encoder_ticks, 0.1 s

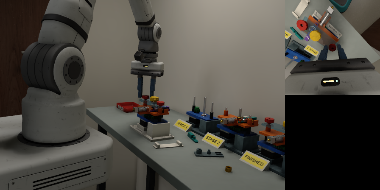R joints -21 23 117 0 40 168, 483 164 128, -1 -1 -100, -55 84 0, 32. Torso joints 471. Base. Camera -233 -661 349, 63 75 -20, 77 -64 5
1806,2312,3385,2044,2503,3962,32,471,0,0,2048

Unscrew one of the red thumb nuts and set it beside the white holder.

1806,2312,3384,2044,2504,3962,2,471,0,0,2048
